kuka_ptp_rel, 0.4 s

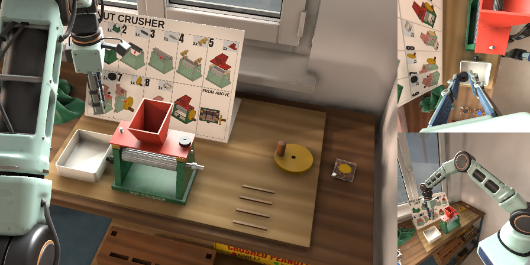R joints -28 53 8 73 -8 54 -88, 543 332 177, 0 0 -100, -81 -59 0, 26. Torso joints 450. Base. Camera -100 -344 948, 61 37 -70, 52 -85 0

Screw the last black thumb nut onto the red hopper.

PTP_REL {A1 7.01, A2 -5.88, A3 7.34, A4 7.59, A5 -5.94, A6 -0.49, A7 -26.35}
GRIP(15.1)
